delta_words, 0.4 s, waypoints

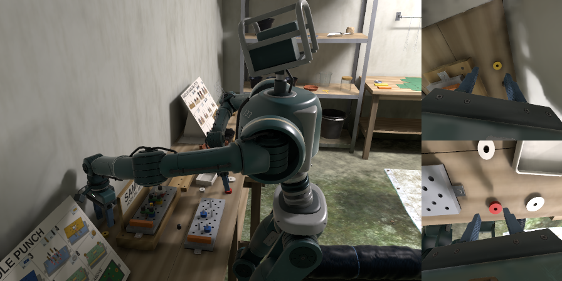R 50 735 1220, 21 98 0, 2 0 100, 50. L -378 699 947, 0 100 -1, -76 0 65, 57. Base. Camera 781, -1 40 92, 100 2 0

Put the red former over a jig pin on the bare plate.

R right 4 down 7 away 10 tipaway 0 L right 0 B500500500
